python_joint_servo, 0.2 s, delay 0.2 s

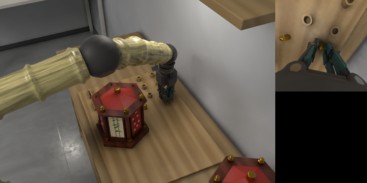R joints 103 15 38 61 -50 -57 -52, 954 -164 44, 0 0 -100, 98 -17 0, 24. Torso joints 642. Base. Camera 274 -974 974, 41 64 -65, 81 -58 -5
arm.servo_j([1.797, 0.259, 0.655, 1.067, -0.867, -0.996, -0.908])
arm.gripper.move(0.024)
torso.move(0.642)
base.move(0.000, 0.000, 0.000)

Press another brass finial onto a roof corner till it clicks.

arm.servo_j([1.795, 0.259, 0.655, 1.065, -0.867, -0.997, -0.910])
arm.gripper.move(0.000)
